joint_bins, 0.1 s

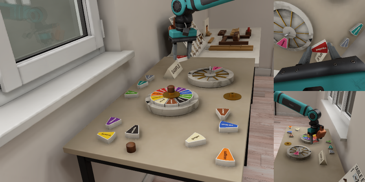R joints 37 13 91 0 70 28, 660 -448 117, 9 -6 -99, 90 43 5, 53. Camera 551 712 447, 26 -89 -38, -97 -24 -10

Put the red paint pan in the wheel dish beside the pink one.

130 126 130 128 128 154 100
